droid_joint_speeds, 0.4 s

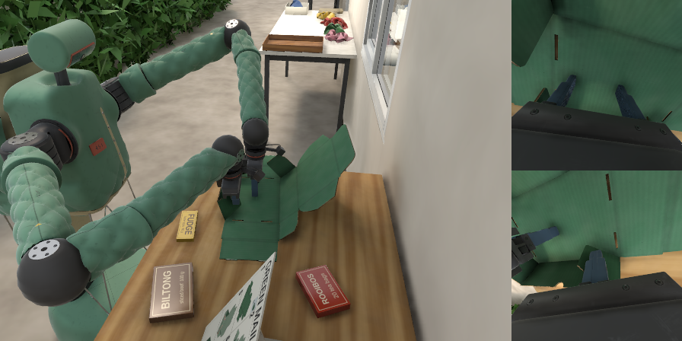R joints 96 52 -90 122 -82 78 -117, 651 -145 58, 2 25 -97, 10 -97 -24, 0. L joints 117 25 -120 111 108 -65 81, 688 3 15, 0 0 -100, 10 -99 0, 73. Torso joints 462. Base. Camera 869 -1055 753, -14 83 -53, 99 17 0

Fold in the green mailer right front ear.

[-0.02, -0.04, -0.05, 0.10, -0.05, -0.05, 0.14, 1.00, -0.01, 0.00, 0.00, 0.00, -0.01, 0.01, 0.00, 0.33, 0.006, 0.000, 0.000, 0.000]
